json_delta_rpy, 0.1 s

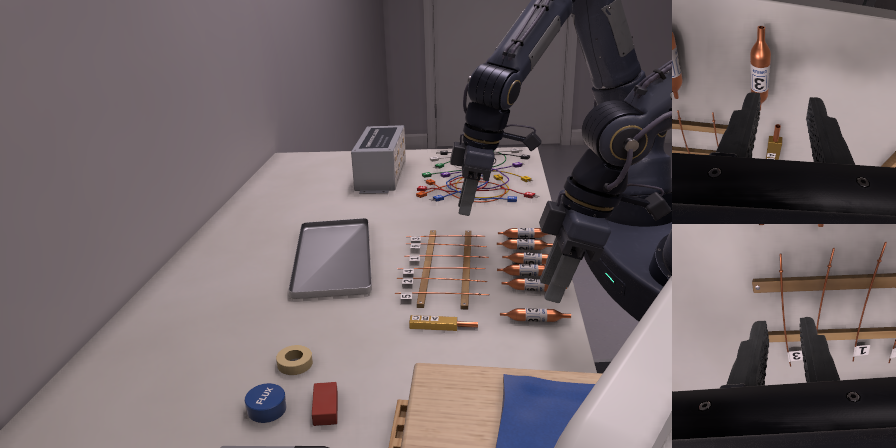R 424 -16 74, 22 -3 -97, 12 99 -1, 24. L 350 294 75, 29 -4 -96, 12 99 0, 36. Camera 576 1041 517, 8 -91 -40, -99 -5 -9

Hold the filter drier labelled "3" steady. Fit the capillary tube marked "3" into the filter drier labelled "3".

{"right": {"position": {"x": -0.2, "y": -0.5, "z": -0.4}}, "left": {"position": {"x": -3.4, "y": -5.1, "z": -0.6}, "rotation": {"roll": 0.0, "pitch": -0.8, "yaw": -0.3}}}
